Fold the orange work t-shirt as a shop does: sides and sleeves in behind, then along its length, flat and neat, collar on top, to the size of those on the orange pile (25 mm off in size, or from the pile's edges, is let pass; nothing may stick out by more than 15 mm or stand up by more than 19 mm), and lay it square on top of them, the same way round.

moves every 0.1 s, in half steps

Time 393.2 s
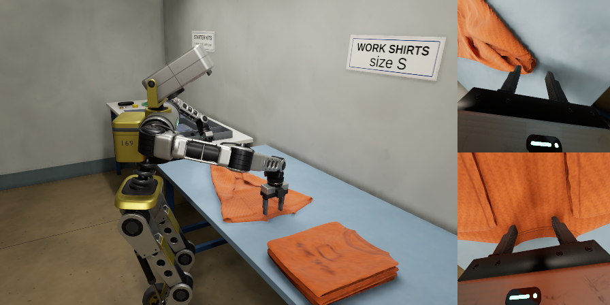C520 R549685561500600500586500550070e510604507 L477675702527584453458554573050e410588698

R500508500 L504476496512516499500
L506474490514522499500
L509472484516524499500
L511470477518522497500
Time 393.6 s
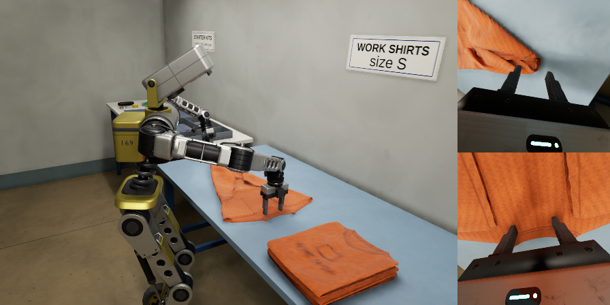C520 R549685561500600500586500550070e510604507 L478669700521589459470546584050e408586697

L513470473518522497500
L517470471516524499500
L519472469516524499500
L518476465516524499500
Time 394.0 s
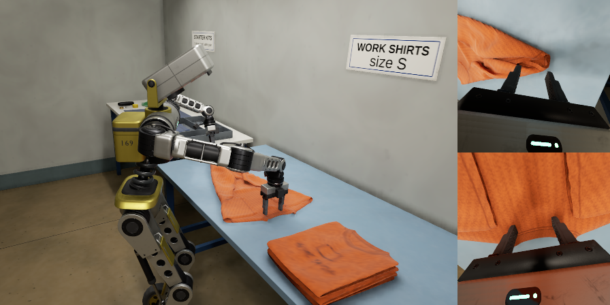C520 R549685561500600500586500550070e510604507 L481662693517593468486535593050e407584696

L516478465516522497500
L519482467516522497500
L519488467516524499500
L519494467514526499500
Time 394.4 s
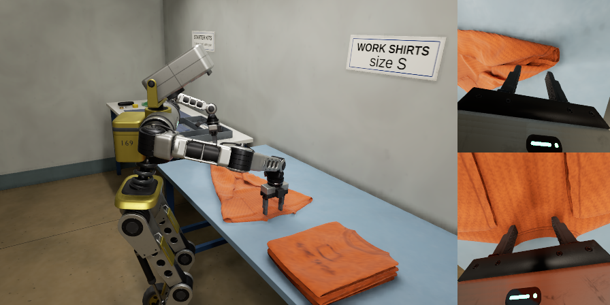C520 R549685561500600500586500550070e510604507 L485658686513597477504522597050e409584697

L517498469510528500500
L515500471508530500500
L517500471508530502500
L517500469508530502500
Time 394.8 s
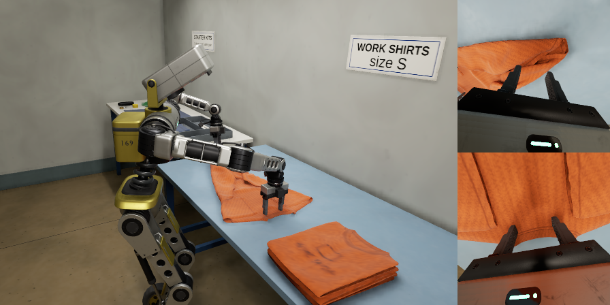C520 R549685561500600500586500550070e510604507 L488658679508598482525515596050e414586699

L517502469508530500500
L517504469508530500500
L519504469508530502500
L519504467508532502500
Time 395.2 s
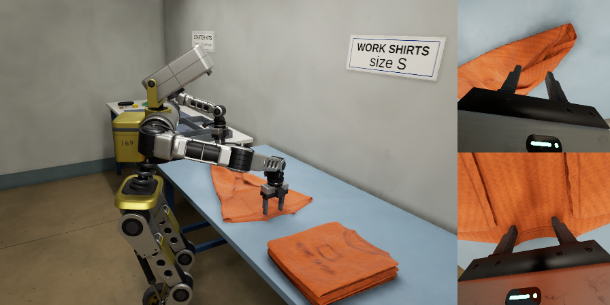C520 R549685561500600500586500550070e510604507 L492659673505599487546510588050e422589700

L517504467508532500500
L517506467508530500500
L519508467508530502500
L521508467508530502500
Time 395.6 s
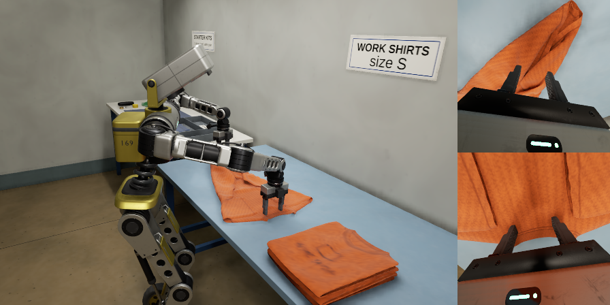C520 R549685561500600500586500550070e510604507 L495660665502600492566505575050e431593701

L520510465508530500500
L518512465508530500500
L518514465508532502500
L519514467508530502500
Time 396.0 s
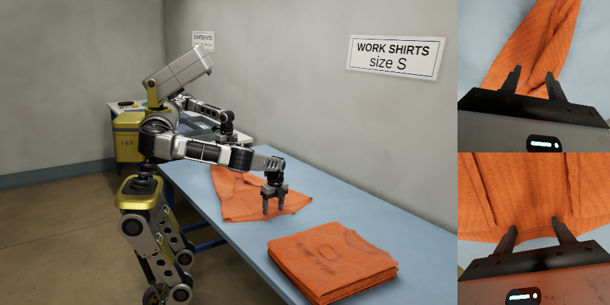C520 R549685561500600500586500550070e510604507 L499662658500600498582501557050e441598700

L511510479504518500500
hold
hold
hold
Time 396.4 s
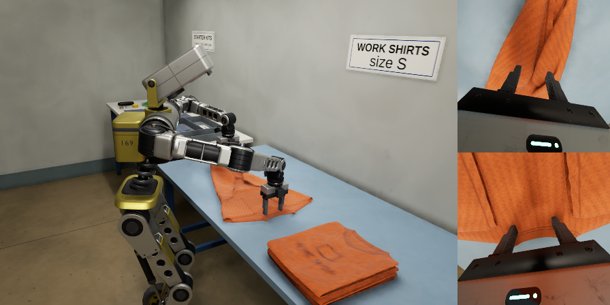C520 R549685561500600500586500550070e510604507 L501663655500600500586500551050e444600699

L496502504
L490506506
L486512509
L486514511
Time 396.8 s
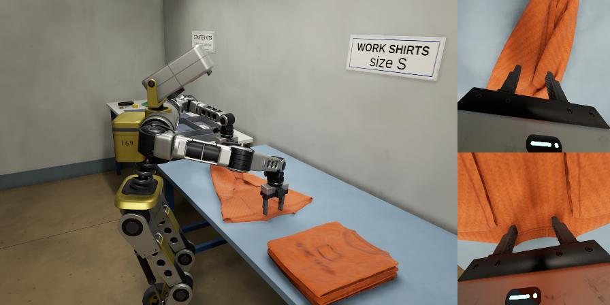C520 R549685561500600500586500550070e510604507 L499665656500600500586500551050e442599700

L486516511
L484520511
L486522511
L488526509
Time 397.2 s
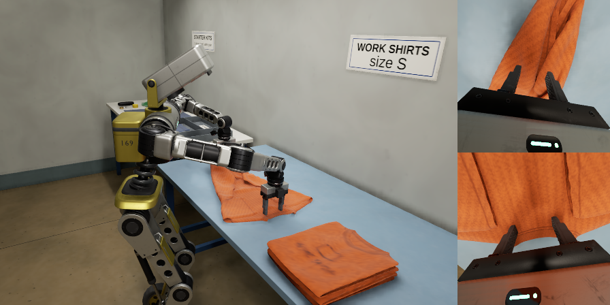C520 R549685561500600500586500550070e510604507 L495669659500600500586500551050e438598700

L488528507
L490530506
L492532506
L494532504
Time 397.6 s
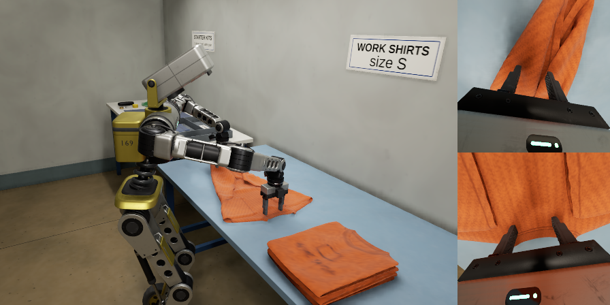C520 R549685561500600500586500550070e510604507 L493675660500600500586500551050e437599700

L496530502
L498530502500500502500
L498528500
L500522500
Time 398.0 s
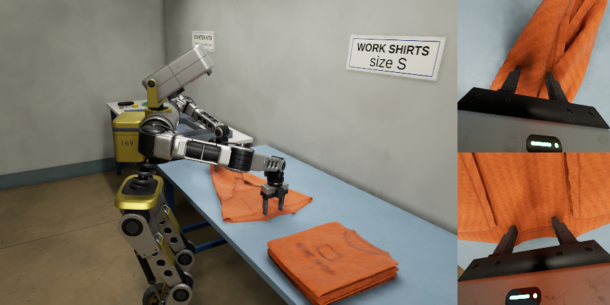C520 R549685561500600500586500550070e510604507 L492682661499600500586501551050e438601700

L502512500
hold
L500502500
hold
L500502500500500500497
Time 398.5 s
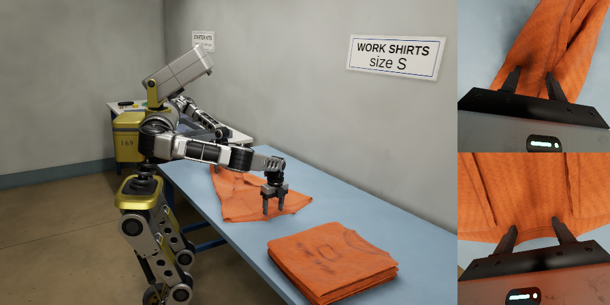C520 R549685561500600500586500550070e510604507 L492683660500600500586500551050e439601700

hold
L498502498500500500497
L496502498
L496502498500500500497
